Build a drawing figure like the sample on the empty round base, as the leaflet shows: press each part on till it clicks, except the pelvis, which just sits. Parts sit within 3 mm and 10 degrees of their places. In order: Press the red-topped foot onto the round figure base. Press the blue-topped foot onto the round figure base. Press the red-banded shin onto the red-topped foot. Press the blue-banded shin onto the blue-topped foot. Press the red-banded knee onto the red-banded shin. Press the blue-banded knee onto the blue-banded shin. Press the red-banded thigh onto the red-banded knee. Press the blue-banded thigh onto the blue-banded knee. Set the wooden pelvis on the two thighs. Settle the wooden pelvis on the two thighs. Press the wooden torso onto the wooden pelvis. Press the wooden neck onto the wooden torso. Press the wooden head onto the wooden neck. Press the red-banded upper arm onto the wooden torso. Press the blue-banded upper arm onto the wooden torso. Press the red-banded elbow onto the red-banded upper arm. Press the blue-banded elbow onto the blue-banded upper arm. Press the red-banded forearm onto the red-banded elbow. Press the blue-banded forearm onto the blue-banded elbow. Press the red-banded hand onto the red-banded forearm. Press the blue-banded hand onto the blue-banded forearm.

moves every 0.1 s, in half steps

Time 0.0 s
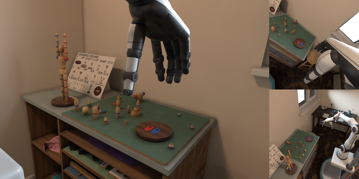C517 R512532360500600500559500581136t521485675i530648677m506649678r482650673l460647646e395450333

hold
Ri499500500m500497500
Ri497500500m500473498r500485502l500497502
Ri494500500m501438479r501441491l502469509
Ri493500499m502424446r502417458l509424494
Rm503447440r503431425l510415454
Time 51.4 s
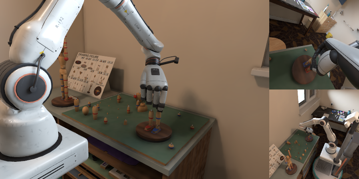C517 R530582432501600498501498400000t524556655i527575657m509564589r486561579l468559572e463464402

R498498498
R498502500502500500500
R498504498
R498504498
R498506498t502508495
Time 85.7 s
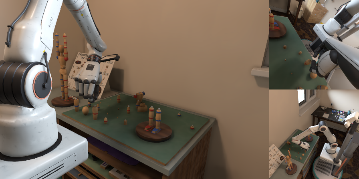C517 R455586465500600500487500401003t524549655i525585657m509561605r486557594l470555585e439464414

R503514496
R504526499
R504530499
R500524498
R500512498
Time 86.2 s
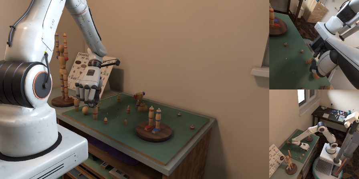C517 R456593465500600500487500401003t524549655i525585657m509561605r486557594l470555585e439466417

hold
R501498496
Rt501503500i500497500
Rt501505500i501495500
hold
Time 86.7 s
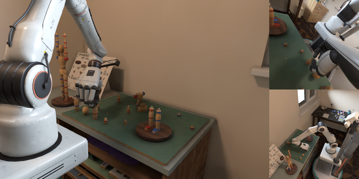C517 R456593465500600500487500401000t525553655i526582657m509562605r486557594l470555585e439466417

Rt500503500i500495500
Rt500503500i500495500
Ri500495500
Rt500503500i501495500
R500494498t500500499i500498499
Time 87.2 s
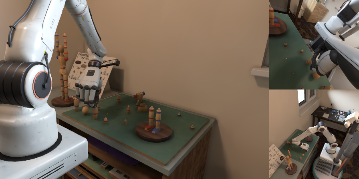C517 R456593465500600500487500401000t525556655i526576658m509562605r486557594l470555585e439466417

R500486498t500503498i500497497m500500498r500501498l500501498
R500478498i500497497m500500496r500500496l501501497
R500470498t500505498i501495498m500500495r500500496l501501496
R500468498m500500495r500500496l501501496
R500472498t501503499i501496499m500500496r500500496l500501497
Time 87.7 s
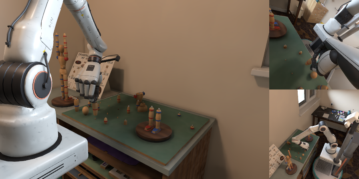C517 R456586465500600500487500401000t524556654i526576657m509562599r486557589l470557580e439464414

R500484498t501504498i501496497m500500496r500501496l500501497
Rt501503499i501496498m500500496r500501496l500501497
Rm500500496r500501496l500501497
Rm500501497r500501497
Rt500504498i500497498r499502498
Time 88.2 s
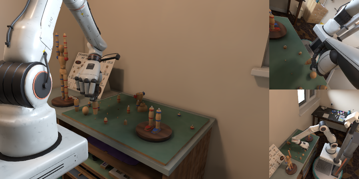C517 R456585465500600500487500401000t525556655i527576657m509562593r486558583l469558575e439464414

hold
R503498496
hold
hold
hold
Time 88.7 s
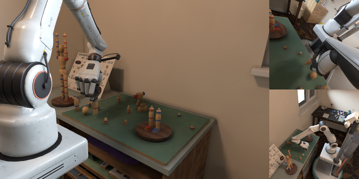C517 R456585465500600500487500401000t524556655i526576657m509563593r486559582l469558575e439464414

R507478495
R516458490500498500500
R541450483500496500500
R565454472498494500500t501505498i501495497m500500499r500501499l500500499
R583458465498494500500m500501498r500501498l500501498
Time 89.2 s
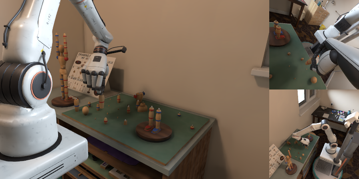C517 R467574460500600500491500400000t525556655i526576657m509563592r486560582l469558575e440460407

R587462464498494500500t501506497i501494496m500501497
R591464463498494500500t501507497i502493496r500501498
R592464461496494497500l501500499
R591462463496494497500
R591462465496494497500
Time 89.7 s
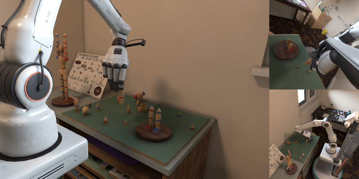C517 R491564450499600499496499400000t525556655i527576657m509564590r486561580l469559573e446458400

R591464463496494497500
R591464463496494497500
R591462463497494495500
R590466462499494496500
R581480467498494498500
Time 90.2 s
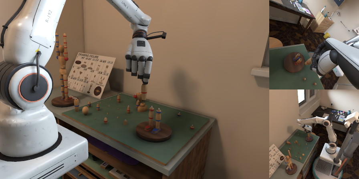C517 R514555441499600498501498400000t525556655i527576657m509564590r486561580l469559573e451457396

R565500472496494497500
R541520485
R513530492
R500520498
R498506498
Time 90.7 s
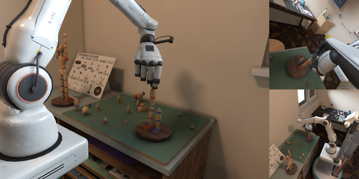C517 R523559437500600497504497400000t525556655i527576657m509564590r486561580l469559573e455459397

Rt501506497i500493496m500500499
Rt501504498i500496497
Rt501503499i500496498m500500501
R500500500500500502500m500500502r500500501l501499501
R500502500499500504500m500499503
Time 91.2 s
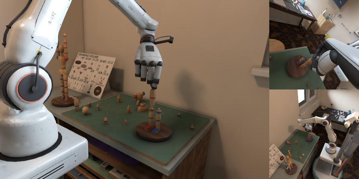C517 R523559437500600496504496400000t525556655i526576657m509564590r486561580l469559573e455459398

R500504500r500499502l501499502
R498504500
R498504498
R498506498
R500506498
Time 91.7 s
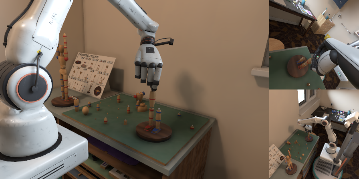C517 R523561437499600496504496400000t525556655i526576657m509563592r486560582l470558575e456460398

R498506498
R498506498t500504498i501496498
Rt500505497m500501499r499501499l500501499
Rt501506497i501495498m500501498r499501498l500501498
Rt501507497i501494497
R498502498t501508496i501493496r500501498
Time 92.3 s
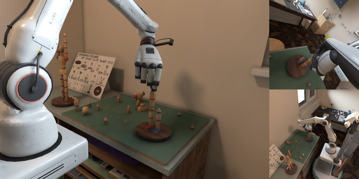C517 R523562437499600496504496400000t525556655i527575657m509564590r485560581l469559573e456460399

R498494498m500500499
R498488498
R500488498i501493497
hold
hold
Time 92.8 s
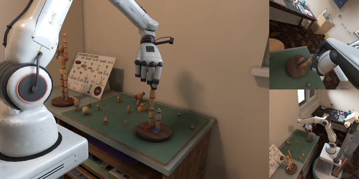C517 R523560437499600496504496400000t525556655i526575657m509564589r486561580l469559573e456460398

hold
R498500498500500498500
R498500498503500496500
R498502498
R498502498
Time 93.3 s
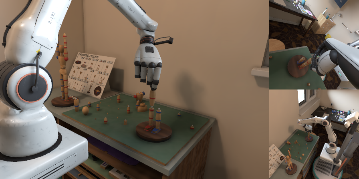C517 R523561437500600497504497400000t525556655i526575657m509564589r486561580l469559573e455459398

R498504498
R498506498
R500508498
R500506498
hold
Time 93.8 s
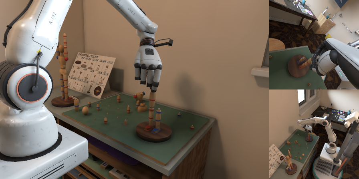C517 R523563437500600497504497400000t525556655i526575657m509564589r486561580l469559573e456460398

R498500498
hold
hold
R498502498t501511494i502491495m500500501
R500508498t502518490i503484490m500500502r500500501l501500501
R500510498t504525485i505478485
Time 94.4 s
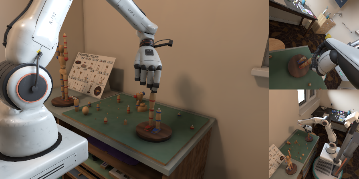C517 R523563437501600497504497400000t525556655i528575657m509564591r486561580l469559573e456460398

R498514498t503526484i504477484m499500500
R498518498m500500499r500500499l500500499
R498522498
Rt504525485m500500499
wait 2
R498514498t502513494i502487493
R498508498t500501500i500499500
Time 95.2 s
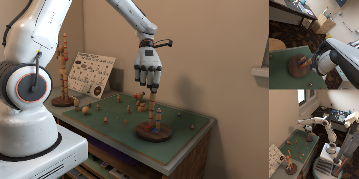C517 R523564437501600498504498400000t524556654i526576656m509564589r486560580l469559572e456460398

R498504498t500499500i500501500
R498502498t500498500i500502500
R498500498t500497500i500503500
R498494498t500497500i500503500
R500474498t500495500i499507500m500499506r500499502l501498504
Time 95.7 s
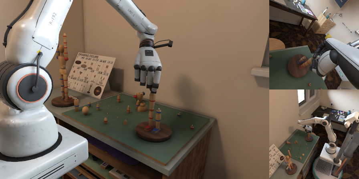C517 R523564437500600497504497400000t524553654i526579656m509564589r486560580l469559572e456460398

R500452498500496500500t500497500m500498510r500497509
R498428498500486500500t500498500m500498511l501497505
R498410500500476500500m500497506r500499504l501499506
R500398500500470500500m500499504r500500503l501499505
R498396500500470500500m500500503r500500503l501500505
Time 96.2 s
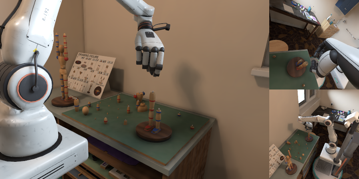C517 R523543437501600498520498402002t524549654i526585656m509560601r486558588l470556581e449455391

R492396497500470500500
R482402497500470500500m500501502r500500503l500500502
R452422494500468500500m500501502r500500503
R424452491500468500500m500501502l500500501
R409492489500470500500m500501501
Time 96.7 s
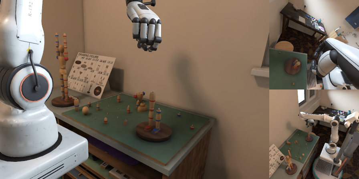C517 R513520437501600499548499412002t524549654i525585656m509561605r486557594l470556584e436450376

R405524488498470500500
R405542488498470500500
R407546488500470502500
R408548491501470504500
R410548495501470504500
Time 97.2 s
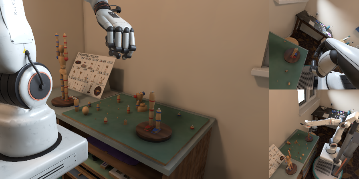C517 R487531434503600499572497430003t524549654i526585656m509561605r486558594l470556585e427450357

R410550505501470504500
R411552513500470502500
R415552522499470504500
R417554533501468504500
R424554544501468504500
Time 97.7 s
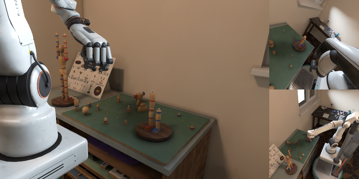C517 R463545439503600499589497454003t524549654i526585656m509561605r486558594l470556585e430451352

R429554551501470504500
R435552558501470506500
R440550567503468507500
R445548574503468505500
R450548579503468505500
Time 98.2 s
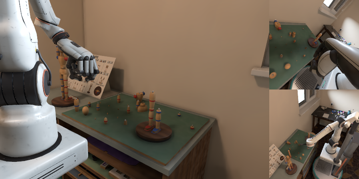C517 R445560456503600499598497483003t524549654i526585656m509561605r486558594l470556585e429449368

R454548581501470504500
R456546582503470505500
R453546583503468505500
R456546582504468503500
R461550573504470503500
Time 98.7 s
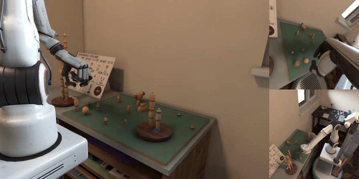C517 R432574479501600499599499512003t524549654i526585656m509561605r486558594l470556585e423452388

R470554560504474503500
R484550534504484503500
R496540513504492503500
R502522502
hold
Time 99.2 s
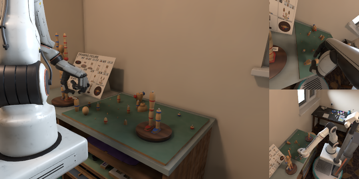C517 R427586487500600499597500526003t524549654i526585656m509561605r486558594l470556585e420456398

hold
hold
hold
R502500500
hold
hold
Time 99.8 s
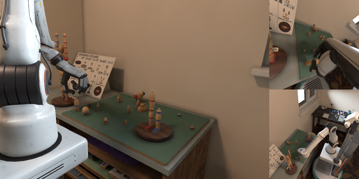C517 R428586488500600500597500526003t524549654i526585656m509561605r486558594l470556585e420456398

hold
R502514498
R501528496
R501532496
R500524498
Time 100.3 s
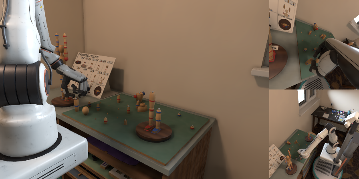C517 R428591487500600500597500526003t524549654i526585656m509561605r486558594l470556585e419457400

hold
R500502498
hold
Rt500504500i500496500
hold
Rt500504500i500495500
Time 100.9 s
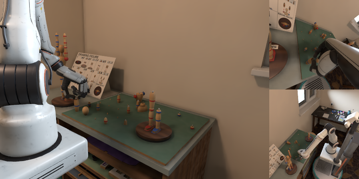C517 R428593487500600500597500526000t524552654i526582656m509561605r486558594l470556585e419458402

Rt500503500i500495500
Ri500495500
Rt500503500i500495500
Rt500503500i500495500
Rt500503501
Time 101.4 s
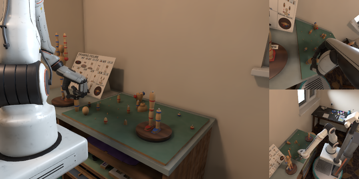C517 R428593487500600500597500526000t524556655i526576657m509561605r486558594l470556585e419458402

R502496498t501501499i501498498
R502490498t501504497i501496496m500500497r500500497l500500497
R500482498t501506496i501493496m500499495r500500496l501501496
R500474498m500500495r500500496
R500470498i501494497m500500495r500500496l501501496
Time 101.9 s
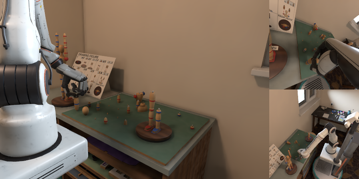C517 R428589487500600500597500526000t524555655i526575657m509561600r486557590l470556581e420456399

R500470498t501504498i501497498m500500495r500500496
R500478500t501503498m500500496r500500496l500501497
R502490500m500500496r500501496l500501497
R502496498t500503498i500497499m500501497l500501497
Ri500498499r499501497
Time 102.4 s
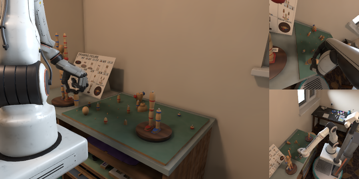C517 R428585487500600500597500526000t525555654i527575656m510562594r486558584l470558576e420455397

R500498498
hold
R502496498
R507478497
R516458490
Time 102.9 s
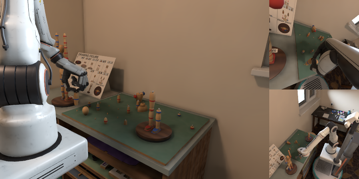C517 R428583487500600500597500525000t524555654i526576657m510562593r486558583l469558575e421455395

R540450478
R565452464500502498500
R580456457t501504498i501497498m500501499r500502500
R585460453t501505498i501496498m500501498r500502499l500500499
R587460452500502498500m500501498r500502498l500501498
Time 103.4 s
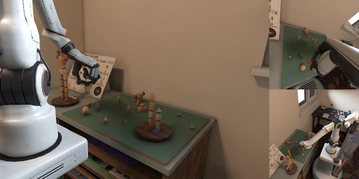C517 R448569477500600501597500525000t524555654i527576657m510563592r486560582l469558574e428450378

R587460452t501506497i501495498m500501498r500501497
R587460452499502496500t501507497i501494497
R589460452499502496500t501508496m500500499
R589460452i501493496m500500499
R587462452499502496500
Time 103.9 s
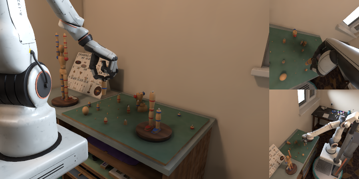C517 R471558464501600501597499524000t524556654i527576657m510564590r486561580l469559573e429450359

R587462454
R587460454501502496500
R587460454501504496500
R587460454
R589460454499502496500
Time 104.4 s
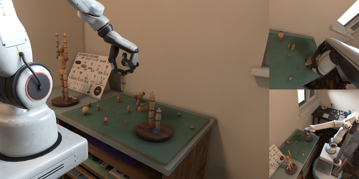C517 R495548451502600501597498523000t524556654i527576657m510564589r486561580l469559573e422451349

R587460454499502494500
R589460454
R589462454
R591468452499502496500
R589482452
